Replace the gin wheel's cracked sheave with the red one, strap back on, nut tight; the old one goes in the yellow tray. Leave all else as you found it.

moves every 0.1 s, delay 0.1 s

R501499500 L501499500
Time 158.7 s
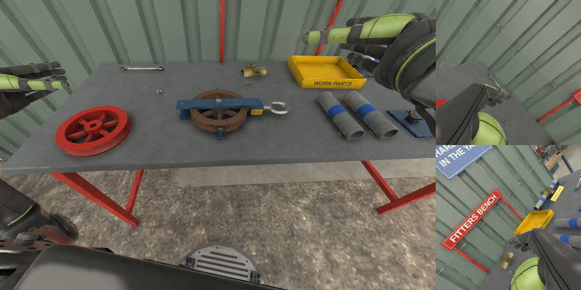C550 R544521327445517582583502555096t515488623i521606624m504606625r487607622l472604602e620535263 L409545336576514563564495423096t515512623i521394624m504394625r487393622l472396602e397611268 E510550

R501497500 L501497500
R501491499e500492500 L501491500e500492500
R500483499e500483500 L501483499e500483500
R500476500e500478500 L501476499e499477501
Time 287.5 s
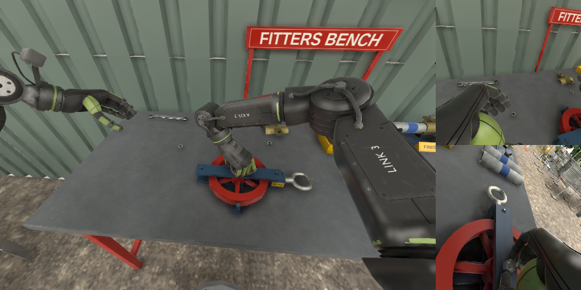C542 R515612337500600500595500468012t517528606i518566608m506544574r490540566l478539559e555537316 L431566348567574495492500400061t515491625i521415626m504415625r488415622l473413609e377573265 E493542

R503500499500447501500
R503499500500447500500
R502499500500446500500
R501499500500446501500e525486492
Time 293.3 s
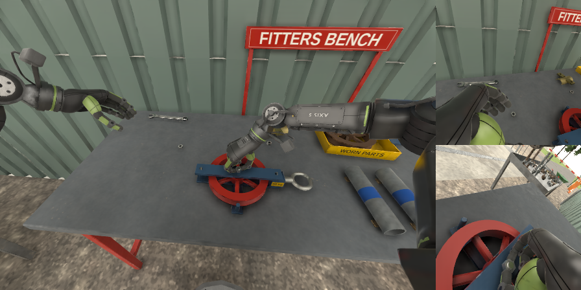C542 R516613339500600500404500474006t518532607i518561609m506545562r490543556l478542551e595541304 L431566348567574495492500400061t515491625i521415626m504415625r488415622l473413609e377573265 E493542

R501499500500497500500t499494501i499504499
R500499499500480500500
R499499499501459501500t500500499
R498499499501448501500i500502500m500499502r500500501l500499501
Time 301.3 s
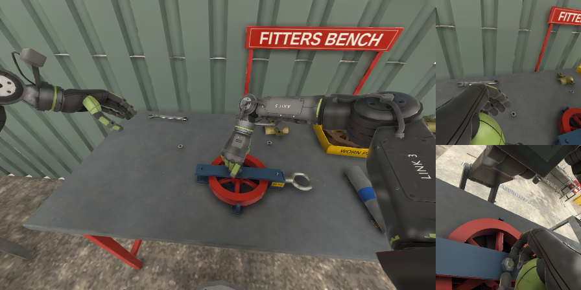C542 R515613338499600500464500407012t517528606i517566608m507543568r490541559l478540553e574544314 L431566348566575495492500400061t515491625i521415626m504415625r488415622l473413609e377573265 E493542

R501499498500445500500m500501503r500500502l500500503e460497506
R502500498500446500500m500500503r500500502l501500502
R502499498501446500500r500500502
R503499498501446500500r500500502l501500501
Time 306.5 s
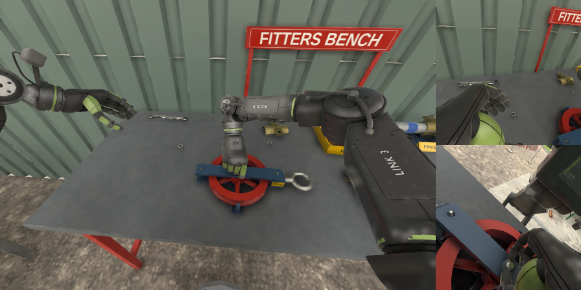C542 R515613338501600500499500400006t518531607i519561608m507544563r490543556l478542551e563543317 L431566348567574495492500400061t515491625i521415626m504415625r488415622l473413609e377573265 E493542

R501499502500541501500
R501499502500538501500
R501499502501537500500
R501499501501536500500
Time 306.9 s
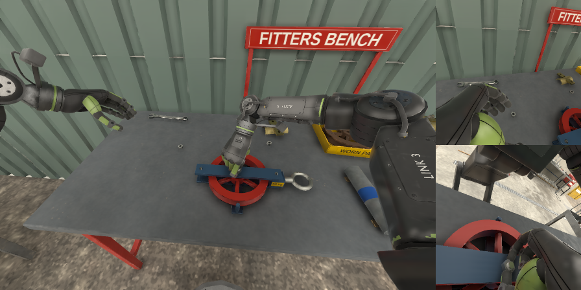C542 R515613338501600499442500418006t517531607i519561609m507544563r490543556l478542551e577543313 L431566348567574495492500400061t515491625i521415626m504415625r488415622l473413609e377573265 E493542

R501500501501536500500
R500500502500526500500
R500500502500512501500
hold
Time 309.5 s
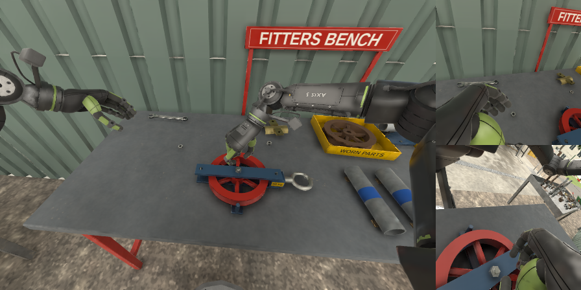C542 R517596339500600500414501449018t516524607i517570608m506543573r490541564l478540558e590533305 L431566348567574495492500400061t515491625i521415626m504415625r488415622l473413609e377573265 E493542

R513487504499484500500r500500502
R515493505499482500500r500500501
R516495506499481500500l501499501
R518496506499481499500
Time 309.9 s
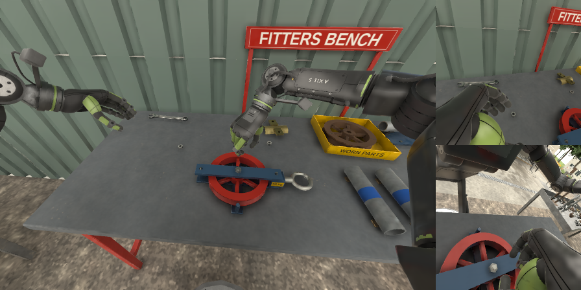C542 R521591341501600499426500433018t517524607i517570608m507544574r490541566l478540559e587533306 L431566348566575495492500400061t515491625i521415626m504415625r488415622l473413609e377573265 E493542

R518496506500482499500
R519496506500482500500
R519496506499481500500
R519496506499481499500
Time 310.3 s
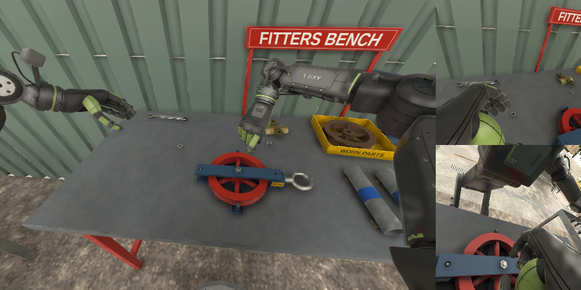C542 R530589344501600498450499413018t517524607i517570608m507544574r490540566l479539560e582535310 L431566348567575495492500400061t515491625i521415626m504415625r488415622l473413609e377573265 E493542

R518496506500482499500
R518496506500482499500e487498504
R518497506499482499500e486498504
R518498506499482499500e484493503
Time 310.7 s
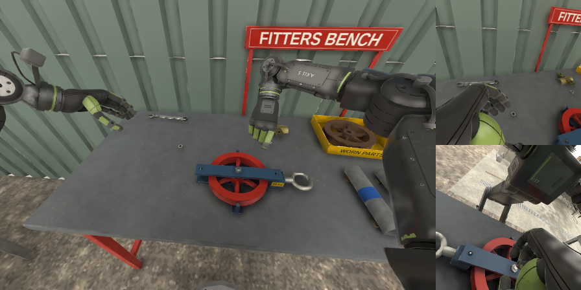C542 R538587347503600497476498403018t517524607i517570608m507544574r490540566l479539560e577535311 L431566348566575495492500400061t515491625i521415626m504415625r488415622l473413609e377573265 E493542

R518498506500481499500e481483501
R518497506500481500500e478478499
R518497506499482500500e477480498
R518498506500482500500e480485499
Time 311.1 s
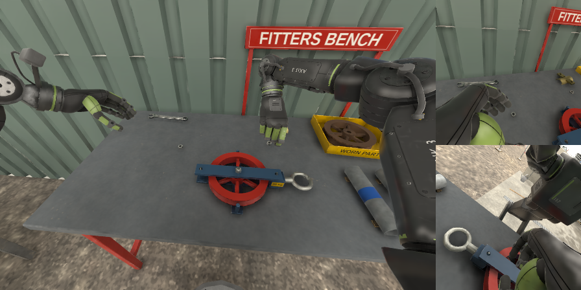C542 R546587350505600497504497400018t517524607i517570608m507544574r490540566l479539560e569527311 L431566348567575495492500400061t515491625i521415626m504415625r488415622l473413609e377573265 E493542

R518498506500482500500e485490499
R518499505499482499500e490496500
R518499505499482499500e495498500
R519499506500481500500
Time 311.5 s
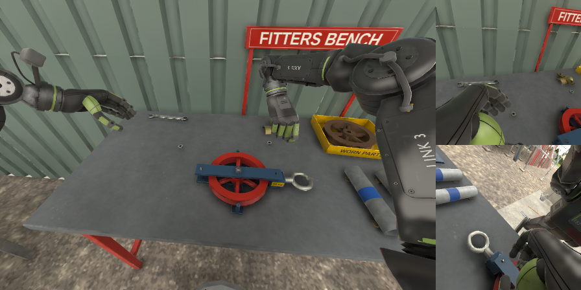C542 R553586353507600497530495405018t517524607i517570608m507544574r490540566l479539560e565523310 L431566348567574495492500400061t515491625i521415626m504415625r488415622l473413609e377573265 E493542

R519499506500481500500
R519499505500482499500e507502499
R519500505500482499500
R519500505499481500500
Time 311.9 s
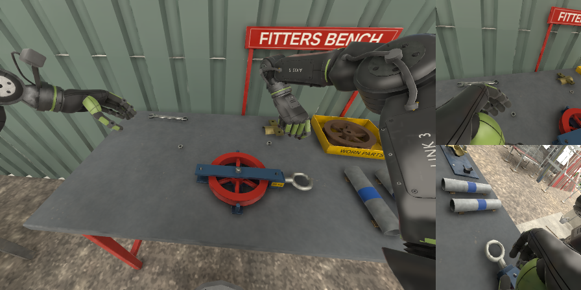C542 R561586356508600498555494417018t517524607i517570608m507544574r490540566l479539560e568523309 L431566348567575495492500400061t515491625i521415626m504415625r488415622l473413609e377573265 E493542

R518499506499481500500e510500498
R518499506500482499500e513501497
R518500505500482499500
R519500505500482500500
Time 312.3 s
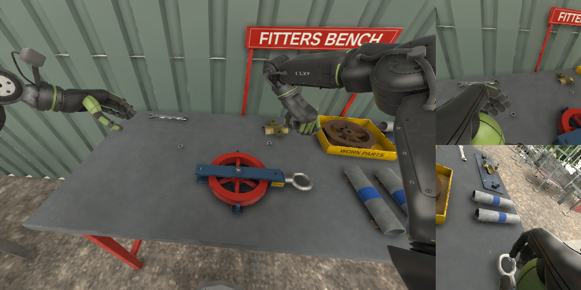C542 R569586359510600499576492436018t517524607i517570608m507544574r490540566l479539560e574522307 L431566348567574495492500400061t515491625i521415626m504415625r488415622l473413609e377573265 E493542

R519499506500482500500
R518500506500482499500
R518500505500482499500e517500493
R518499505500481500500e520502493
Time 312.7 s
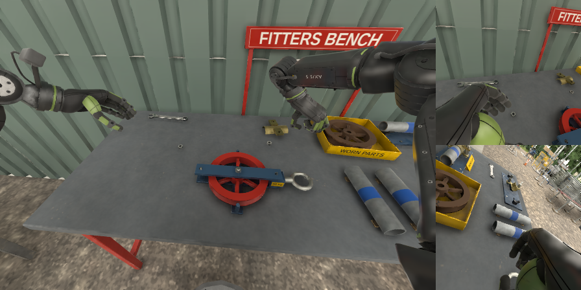C542 R576586362510599501589491456018t517524607i517570608m507544574r490540566l479539560e578521305 L431566348567575495492500400061t515491625i521415626m504415625r488415622l473413609e377573265 E493542

R519499506499481500500e520503492
R519499506500482499500e520505492
R518499506500482499500e522507491
R518499505500482500500e524509490
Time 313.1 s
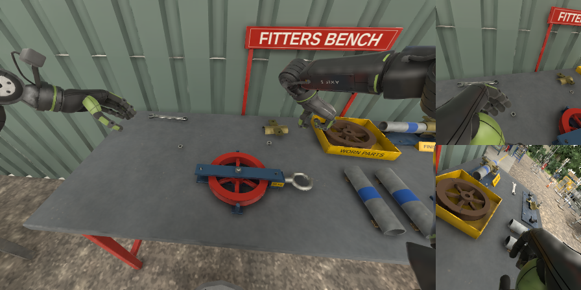C542 R584586365511599502598490486018t517524607i517570608m507544574r490540566l479539560e589522300 L431566348566575495492500400061t515491625i521415626m504415625r488415622l473413609e377573265 E493542

R518499505500481500500e524509489
R519500506500481500500e524511488
R518499506500482500500e523513488
R518499506500482499500e523514487
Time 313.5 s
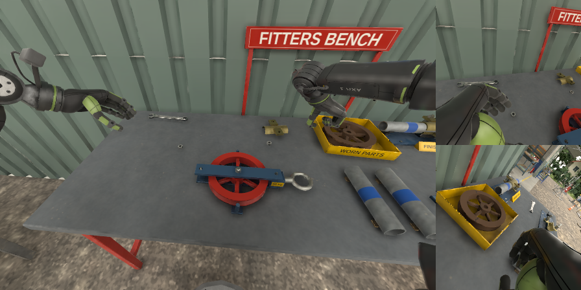C542 R591586368510599504599489511018t517524607i517570608m507544574r490540566l479539560e597525296 L431566348567575495492500400061t515491625i521415626m504415625r488415622l473413609e376573265 E493542

R518499506500481499500e522515487
R518499506500482500500e521515486
R518499505500482500500e519514486
R518499505500482499500
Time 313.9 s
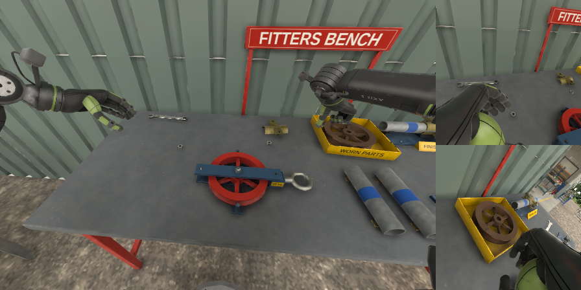C542 R600586372510599505591489540018t517524607i517570608m507544574r490540566l479539560e609533289 L431566348566575495492500400061t515491625i521415626m504415625r488415622l473413609e376573265 E493542

R518499505500482499500
R518498506500482500500
R515498505500484500500
R508499502
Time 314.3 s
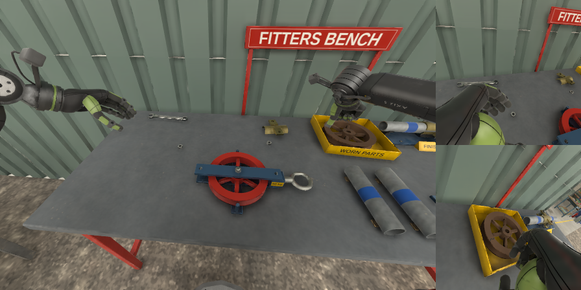C542 R607586374510599506579489561018t517524607i517570608m507544574r490540566l479539560e614536284 L431566348566575495492500400061t515491625i521415626m504415625r488415622l473413609e376573265 E493542

hold
hold
hold
hold
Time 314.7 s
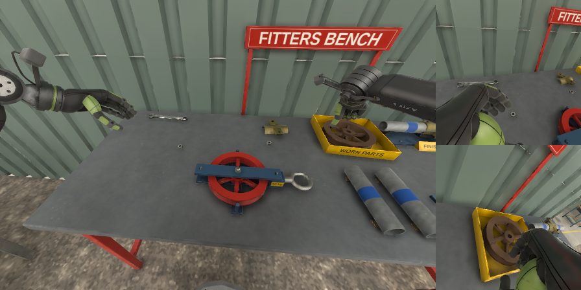C542 R609586375509599507574488566018t517524607i517570608m507544574r490540566l479539560e615537282 L431566348566575495492500400061t515491625i521415626m504415625r488415622l473413609e376573265 E493542

hold
R498499498
R498499498500499500500
hold
R500498499500500500500
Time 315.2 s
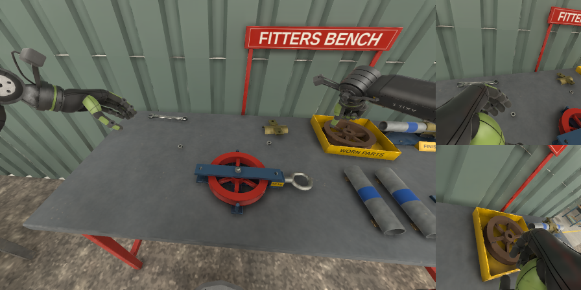C542 R609586375509599507574488567018t517524607i517570608m507544574r490540566l479539560e616537282 L431566348566575495492500400061t515491625i521415626m504415625r488415622l473413609e376573265 E493542

hold
Lt502498500i500498500
Lt525485500i501489499m500492501r500497500
Lt549462489i503465491m500474501r499488500l498494498
Lt552440472i504453480m500451492r497465494l494485494
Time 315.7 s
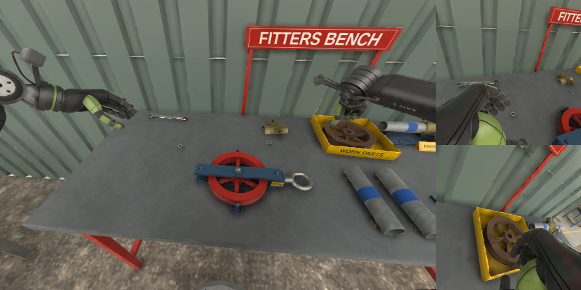C542 R609586375509599507574488567018t517524607i517570608m507544574r490540566l479539560e616537282 L431566348566575495492500400059t540478624i522401624m504405627r487411622l472412609e376573265 E493542

Lt527429457i504460477m500448481r496451482l490472483
Lt496439459i503478483m501461478r496459481l490472480
Li501490491r498476483l494482485
Lt491488492i500497498
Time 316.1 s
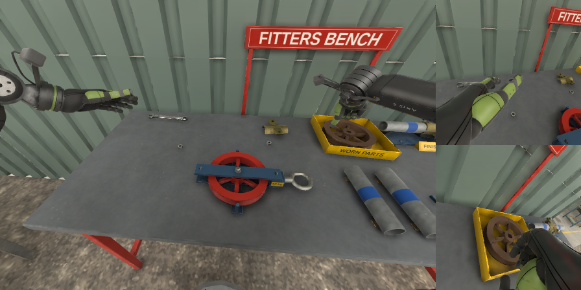C542 R609586375509599507574488567018t517524607i517570608m507544574r490540566l479539560e615537282 L430566348566575495492500400033t569405579i526362602m504352608r483362605l462383591e376573265 E493542

Lt495503504i495516514m499514510r500501500l499499499
Lt494518512i491548527m499559521r501537517l501515511
Lt483531513i491578523m500596495r504583504l507552516
Lt472542504i496574509m502586460r506592469l515577489
